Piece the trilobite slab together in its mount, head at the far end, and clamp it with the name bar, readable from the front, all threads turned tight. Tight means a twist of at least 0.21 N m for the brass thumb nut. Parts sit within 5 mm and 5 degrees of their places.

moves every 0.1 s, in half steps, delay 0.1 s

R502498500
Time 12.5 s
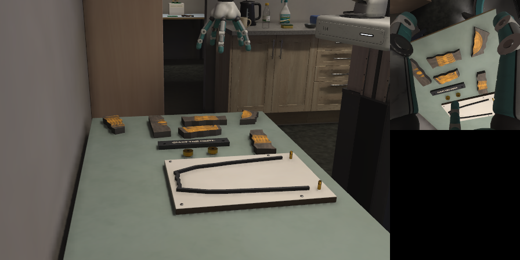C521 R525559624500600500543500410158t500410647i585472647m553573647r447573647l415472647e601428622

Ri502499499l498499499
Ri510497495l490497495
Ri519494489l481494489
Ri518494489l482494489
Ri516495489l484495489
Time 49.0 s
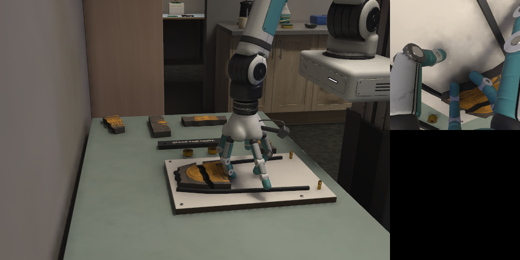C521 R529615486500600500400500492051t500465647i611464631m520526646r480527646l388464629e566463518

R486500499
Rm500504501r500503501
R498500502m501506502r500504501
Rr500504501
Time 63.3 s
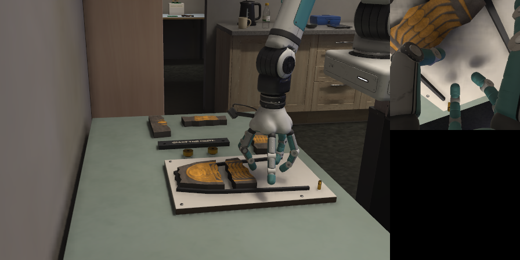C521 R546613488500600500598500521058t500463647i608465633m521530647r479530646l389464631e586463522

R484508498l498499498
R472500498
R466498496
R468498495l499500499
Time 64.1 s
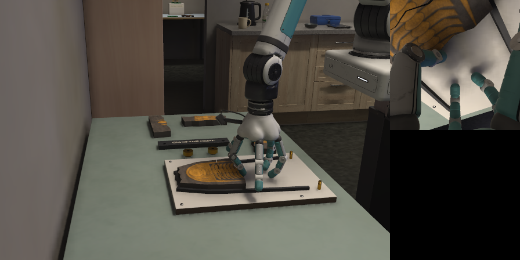C521 R538615486500600500598500521056t500466646i613463629m521530647r479530646l387463629e582467521

hold
Rt500494502
R502500502t500494502
R507498504t500494502
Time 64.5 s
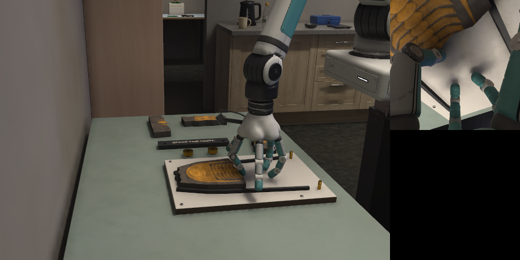C521 R538615486500600500598500521057t500465646i613463629m521530647r479530646l387463629e582467521

R511496505t500494501
R510490502t500495501
R506482501t500499500
R503474503t500503499
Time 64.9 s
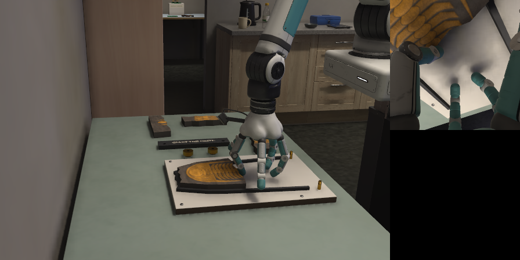C521 R540613487500600500598500521061t500459648i613463629m521530647r479530646l387463629e584465522

R500472508t500501499m502503500r497503500
R496472518500506500500t500499499m503503500
R491474537500514500500
R483482564500524500500r499502500
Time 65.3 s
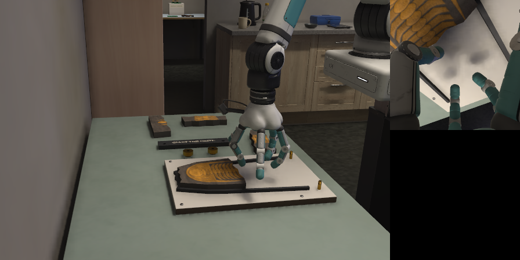C521 R539608490500600500599500517065t500459647i613463629m524533647r476532646l387463629e586461526

R474488586500534500500
R470490604500542500500
R468490614500546500500
R466492619502548500500
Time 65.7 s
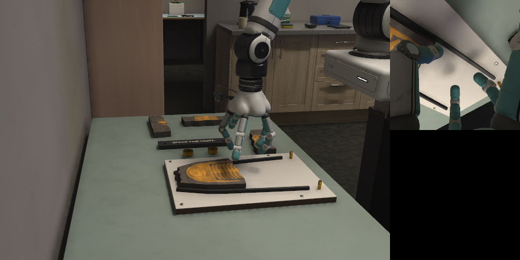C521 R533605511500600499599500487066t500459647i613463629m524533647r476533646l387463629e584458537

R466494619502548500500
R467496618502548500500
R467496618502548500500
R467498618502548500500
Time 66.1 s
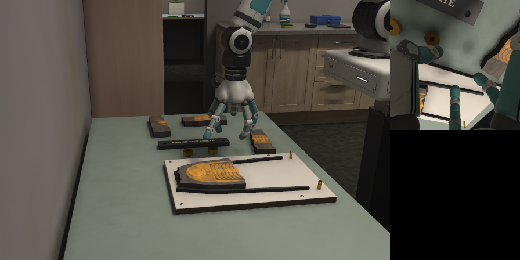C521 R525605537500600500588500453066t500459647i613463629m524533647r476533646l387463629e581457549

R467500618500546500500
R465502617500546500500
R464502619502548500500
R465504617502548500500
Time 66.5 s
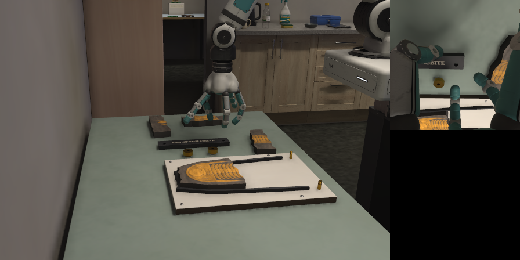C521 R518605562500600499566499425066t500458647i613463629m524533647r476533646l387463629e577459561

R467506618502548500500
R467508618502546500500
R469508610502544500500
R475508591502538500500
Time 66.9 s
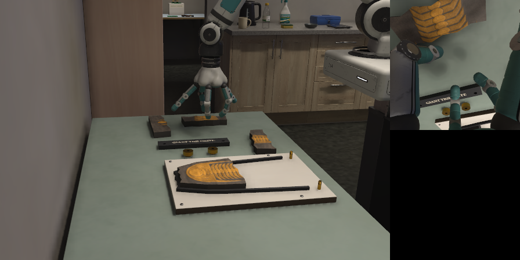C521 R511607587500600499536499407066t500458647i613463629m524533647r476533646l387463629e572464573

R480508567502528500500
R488510544502518500500
R494508525502510500500
hold
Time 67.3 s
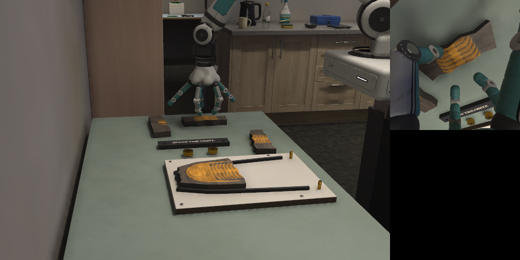C521 R508609597501600500522500402066t500458647i613463629m524533647r476533646l387463629e570468579

hold
hold
hold
hold
R502500498
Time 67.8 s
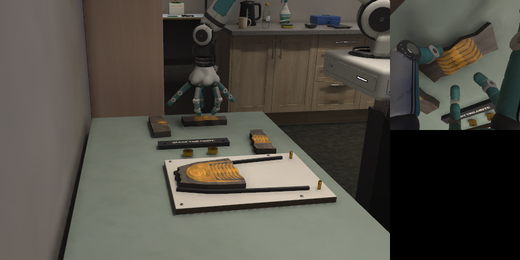C521 R508609598500600500521500402066t500458647i613463629m524533647r476533646l387463629e570468579

hold
hold
hold
R502514500
R504530501
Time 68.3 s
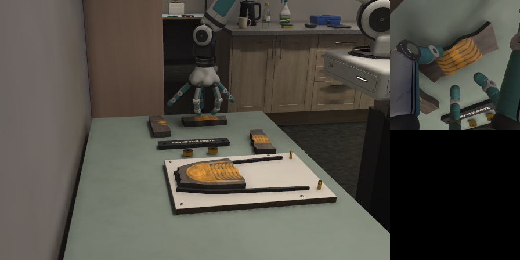C521 R508611597500600500521500402066t500458647i613463629m524533647r476533646l387463629e569469579

R504538501
R502532500t500502500m499499500r501499500
R502524498t500505500m497496500r502496500
R502514498
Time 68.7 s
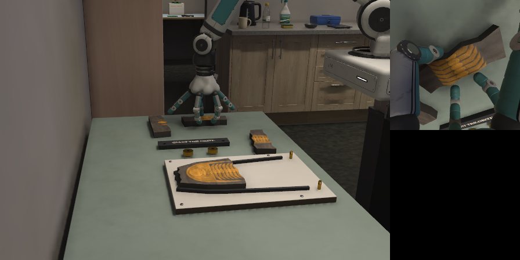C521 R508618597500600500521500402064t500460647i613463629m524532647r477533646l387463629e566473580

R502506500t500505500m497496500r502496500
R502500500t500505500m497496500r503496500
Rt500505500m497496500
Rt500500499m499500500r503497500
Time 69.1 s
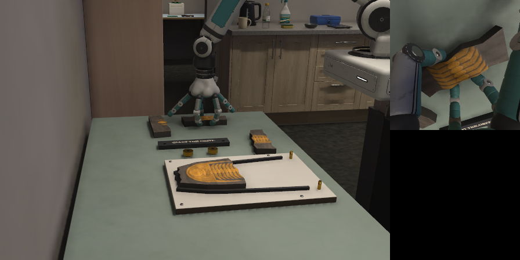C521 R508619597500600500521500402054t500465647i613463629m520528647r480528647l387463629e565474580

Rt500502499m499499499r501500500
Rt500509497i498501502m496494497r503495498l502501502
Rt500516495i494502505m493489496r506491496l506502505
Rt500519492m492486494r508487494
R502490500i494502505l506502505
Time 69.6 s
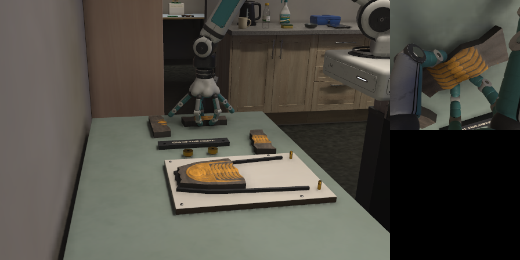C521 R508619597500600500521500402049t500467646i609465633m517527646r482527646l392465633e565474580

R502480500t500518492i494502505r506486494l506502505
R502462500i494502505m495487495r504486495l506502505
R502450500i494502504m496487495l506502504
R500446500i494502504r503486495l506502504
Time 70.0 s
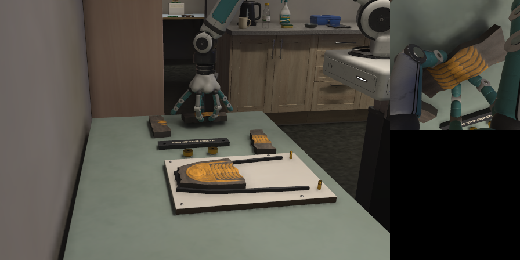C521 R508613597500600500521500402047t500467646i602467638m516526646r483527646l398467638e568470579

R500456500i494502504l507502504
R500474500i493502504m497487495l507502504
Ri493502504r503485494l507502504
R502496500l506502503
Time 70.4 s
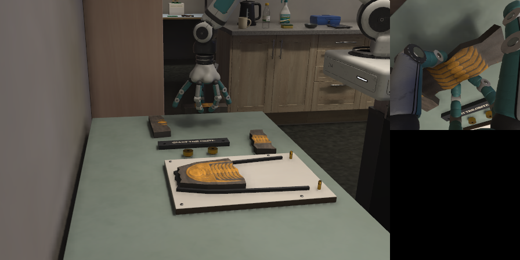C521 R508607597500600500521500402047t500467646i594469643m517526646r483527646l406469643e571467578

Ri496502502r502485494
hold
Ri497501501m498486495l502501501
R504492493500504502500r501485495
R508488481500508502500
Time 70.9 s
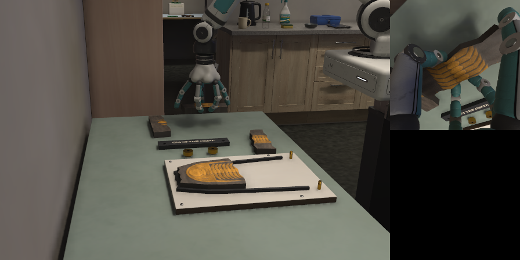C521 R508607597500600500521500402047t500467646i590471645m516525646r483526645l410471645e571466578

R513484460500516500500
R521484435500526500500m500486496r501484495
R526484412500536500500
R532486397500542500500
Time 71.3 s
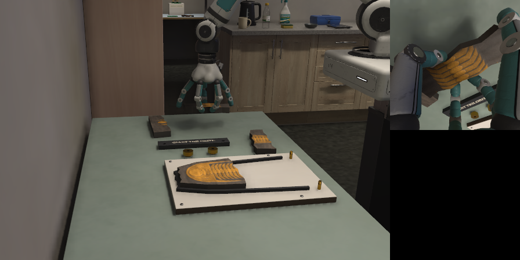C521 R511605587500600500506500400047t500467646i590471645m516525646r482526646l411471645e574462571

R534488389500546500500
R535490385498548500500
R535492385498548500500m501486495r500484494
R534492387498546500500
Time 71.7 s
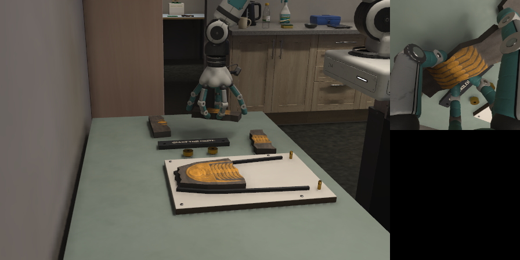C521 R517603562500600500472500404047t500467647i590471645m517525646r482526646l411471645e579458560

R534494387500546500500
R534496387500548500500
R534498387498548500500m502486496r499485495
R532498388498546500500
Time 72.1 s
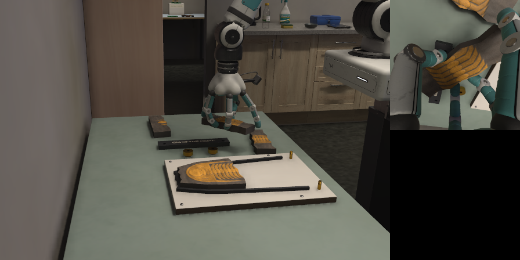C521 R524603538500600501441501420047t500466647i590471645m516525646r482525646l411471645e582456548

R532498388498546500500
R532500388498548500500
R532502386498548500500m503486496r498484495
R534506387498546500500
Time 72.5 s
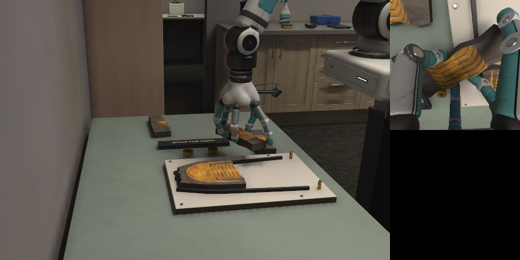C521 R531604513500600501417500445047t500466647i590471645m517525646r482525646l411471645e584458536

R532506398498542500500
R525506418498536500500
R518506440498526500500
R510508463498516500500m504486496
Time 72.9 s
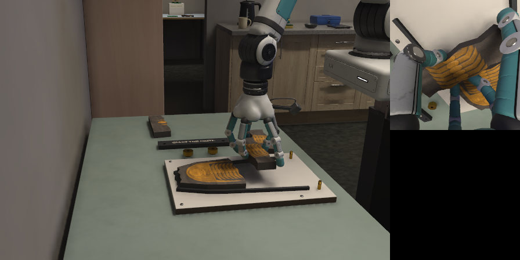C521 R537606492500600501404500471047t500466647i590471645m517525646r482525646l411471645e586461527

R506506481498510500500
hold
Rm505487496r497484495
hold
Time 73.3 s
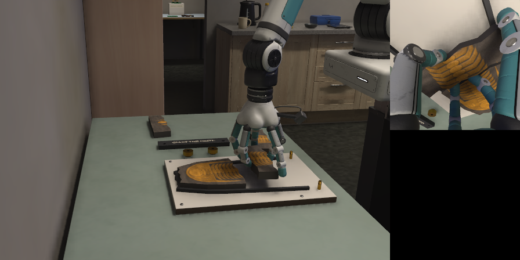C521 R538607488500600500403500477047t500466647i590471645m517524646r482525646l411471645e585462525

hold
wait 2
R499494504t500520491m506486497
hold
hold
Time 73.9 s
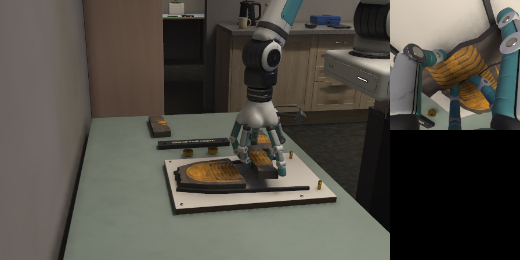C521 R538607489500600500403500477047t500466647i590471645m517524646r481525646l411471645e585462525

hold
R503512503
R505526503500498502500
R505528503
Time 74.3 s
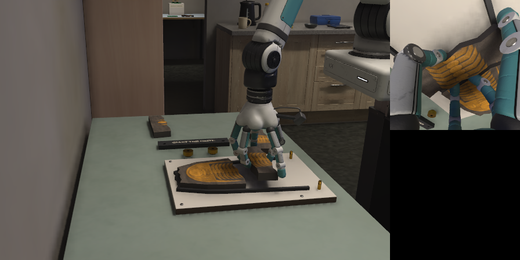C521 R538611489500600500403500477047t500466647i590471645m517524646r481525646l411471645e584464524

R502520502
R502514502500500500500
R502508502t500515494m501492498r501491497
R502502502t500505498m502497499r499496499
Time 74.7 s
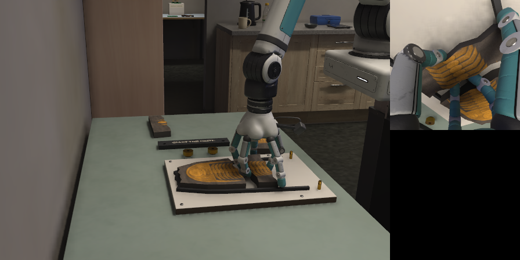C521 R538615489500600500403500476047t500466647i590470644m517524646r482525646l411471645e582466522

R502500502t500499500m501500500r499500500
Rm501500500r499500500
R502494502t500499500m501500500
R502486502m502501500r499500500
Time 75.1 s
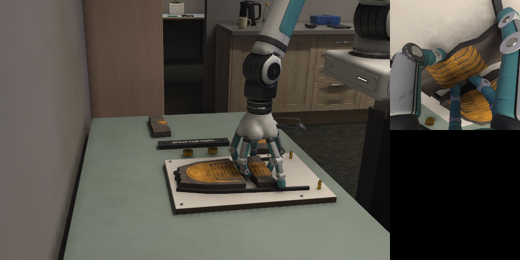C521 R538615489500600500403500476051t500464647i590470644m517526646r481527646l411471645e582466522

R503478503t500498500m503502500r497502500
R512476503500502500500t500497500m503503500r497503500
R521478505500504500500
R547484511500508500500t500500499i511496494m503503500l489496494
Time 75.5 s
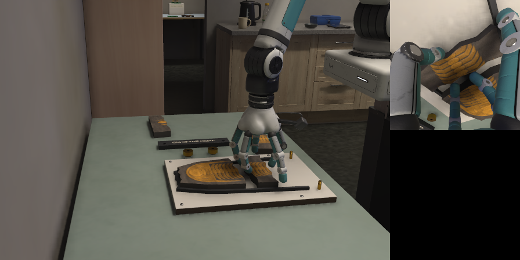C521 R540610489500600500403500478058t500461647i589471645m520529646r479529646l411471645e585463524

R571490514500510500500i516495491l487495492
R580500516500512500500t500501500i516495490l484495490
R575510515500512500500i512496491r499501500l488496491
R549520511i509497493l490497492
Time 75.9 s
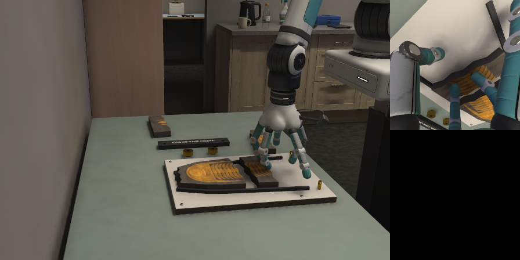C521 R555611492499600500401499486059t500462647i606465635m522531646r478530646l395466636e592458524

R521526505l493498494
R498520502500502500500i504499497l495498496
R482510498
R472500498i501500499
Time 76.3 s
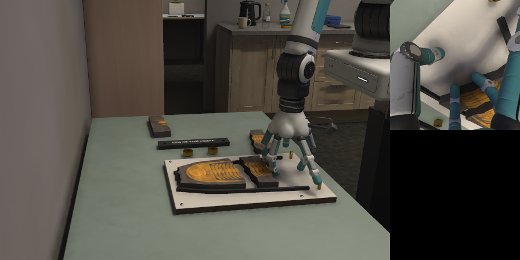C521 R556615492499600500401499488058t500462647i612463630m522528646r477530646l387463629e590460522

R466500496m500503501
R468500495
R476500497i502499498m500504501r501502501
R484500498m500506502r501504502
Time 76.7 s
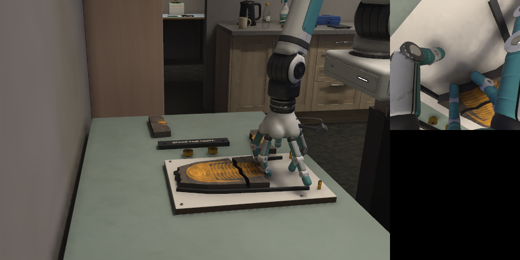C521 R551615491499600500401499488056t500462647i611464631m522527646r478527646l387463629e587462522

hold
Ri501500499m500507502r500506502
Rm500506501r500505501
hold
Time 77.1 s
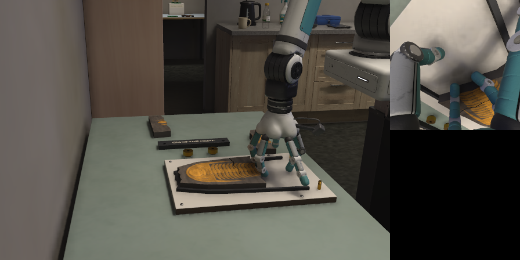C521 R550615491499600500401499488059t500462647i612464630m522530647r478530647l387463629e587462522

Rr500504500
hold
R502500502i502499498m501505501
R507498504m501505500
R511496505
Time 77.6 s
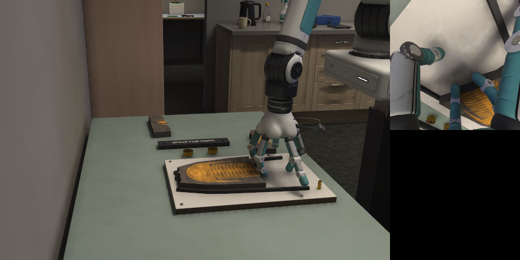C521 R550615491499600500401499488061t500462647i612464630m522532647r478533647l387463629e587462522

R509490504i501500499r499499500
R505482503m500498500r499497500
R502474502m500496500
R501472506
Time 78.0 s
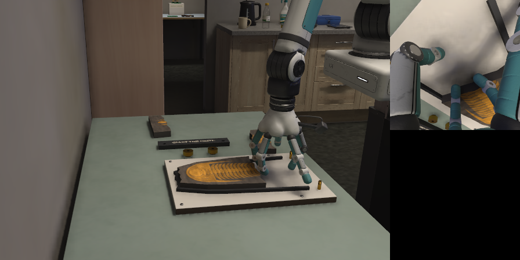C521 R552612491499600500401499488063t500462647i612464630m523534647r477532647l387463629e590460524

R500470516i502499498
R500470535
R500476562500502500500
R499484586500504500500i501500499
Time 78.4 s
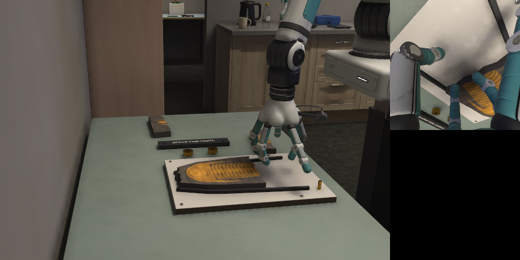C521 R551606496499600500401499488061t500462647i613463629m523531647r477531647l387463629e593455530

R497490604500506500500
R495494612500506500500
R496498614500506500500
R496502616502506500500
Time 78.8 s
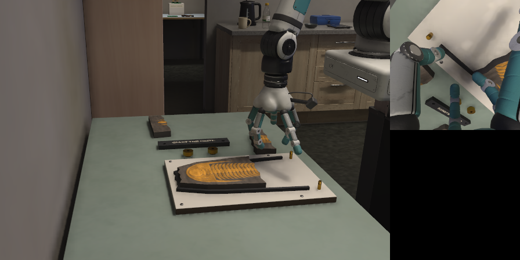C521 R551605518500600500400500492061t500462647i613463629m523531647r477531647l387463629e593451542

R496504616502506500500
R498508608502506500500
R497512592
R498514569502502500500
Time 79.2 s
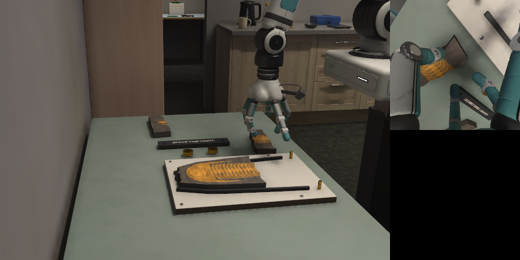C521 R550606541500600500400500496061t500462647i613463629m523531647r477531647l387463629e590451552

R498514545502502500500
R500512527
hold
R501502504500500500500
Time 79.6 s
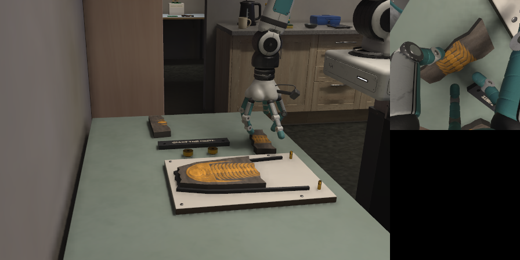C521 R550609550500600500400500497061t500462647i613463629m523531647r477531647l387463629e588452555

R502500500
hold
R502504500
R502520500500502500500
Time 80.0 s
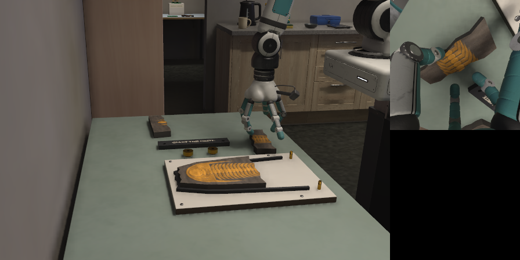C521 R550610550500600500400500497061t500462647i613463629m523531647r477531647l387463629e587453554

R500532500
R500536502
R502532502t500503500m498497500r503497500
R503522503t500506500m496495500r504495500
